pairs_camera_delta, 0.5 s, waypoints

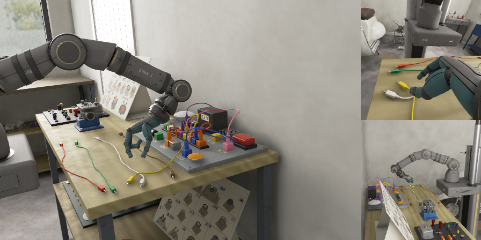R -117 91 895, -2 94 -34, -99 3 13, 12, tips 13 22 104, 13 57 105, 6 37 63. Base. Camera 378, -6 -96 -26

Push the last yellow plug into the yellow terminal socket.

position x=-10 y=+41 z=-17 rotation rx=-12.7 ry=-0.9 rz=+1.1 thumb thumb_x=+0 thumb_y=+0 thumb_z=+0 index index_x=+0 index_y=+0 index_z=+0 middle middle_x=-1 middle_y=+0 middle_z=+0 | base forward=+0 left=+0 turn_left=+0.0
